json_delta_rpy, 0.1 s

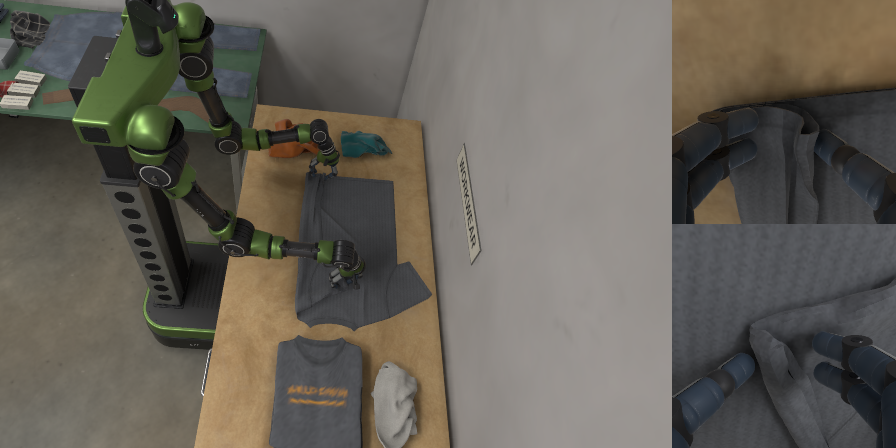R 628 -239 835, -19 0 -98, -93 -31 18, 40, tips 0 -29 146, 12 28 147, -12 28 147. L 525 261 832, -19 -1 -98, 95 -24 -18, 36, tips 0 27 145, 12 -26 146, -12 -26 147. Base. Camera 467 -1092 2432, 7 57 -82, 99 3 10

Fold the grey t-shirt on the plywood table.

{"right": {"position": {"x": 2.3, "y": -0.1, "z": 5.5}, "rotation": {"roll": -0.1, "pitch": -1.0, "yaw": 0.0}, "grip": 0.30, "thumb": {"thumb_x": 0.0, "thumb_y": 1.0, "thumb_z": 0.1}}, "left": {"position": {"x": 1.9, "y": 0.3, "z": 4.9}, "rotation": {"roll": -0.1, "pitch": -0.9, "yaw": 0.0}, "grip": 0.27}}
